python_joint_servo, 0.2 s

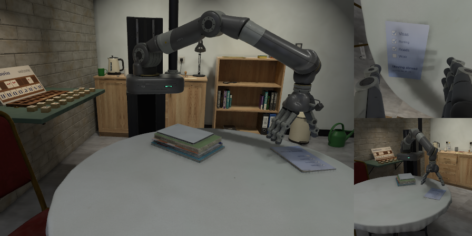R joints -44 63 7 54 -26 74 118, 554 540 100, -1 2 -100, 2 -100 -2, 152, tips 0 -95 175, 30 93 177, 0 92 177, -30 93 177. Torso joints 747. Base. Camera 1353 -110 434, -94 20 -29, 20 98 2
arm.servo_j([-0.767, 1.104, 0.122, 0.948, -0.459, 1.283, 2.057])
arm.gripper.move(0.152)
arm.move_thumb(0.000, -0.095, 0.175)
arm.move_index(0.030, 0.093, 0.177)
arm.move_middle(0.000, 0.092, 0.177)
arm.move_ring(-0.030, 0.093, 0.177)
torso.move(0.747)
base.move(0.000, 0.000, 0.000)

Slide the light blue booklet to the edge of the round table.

arm.servo_j([-0.806, 1.236, 0.093, 0.755, -0.479, 1.361, 2.067])
arm.move_index(0.030, 0.092, 0.177)
arm.move_middle(0.000, 0.093, 0.177)
arm.move_ring(-0.030, 0.092, 0.177)
